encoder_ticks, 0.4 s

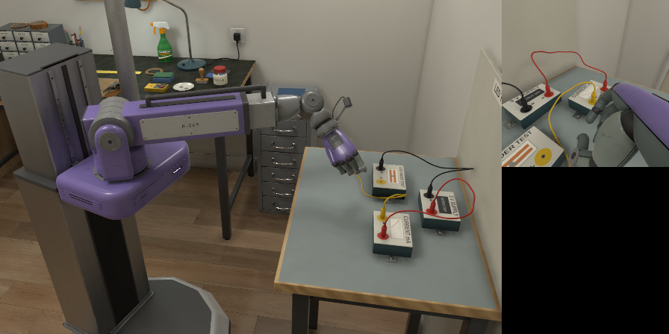R joints -37 91 56 -47 -65 116, 652 300 98, 52 30 -80, 55 -83 4, 4, tips 18 31 104, 18 64 105, 7 35 86, -9 32 78, -18 32 70. Torso joints 586. Base. Camera 948 -793 800, -44 73 -53, 87 50 -3
1625,3084,56,1518,1312,3369,4,18,31,104,18,64,105,7,35,86,-9,32,78,-18,32,70,586,0,0,2048

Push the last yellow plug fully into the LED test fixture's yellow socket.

1599,3091,39,1658,1418,3054,4,18,31,104,18,65,105,7,36,87,-9,31,77,-18,32,71,586,0,0,2048
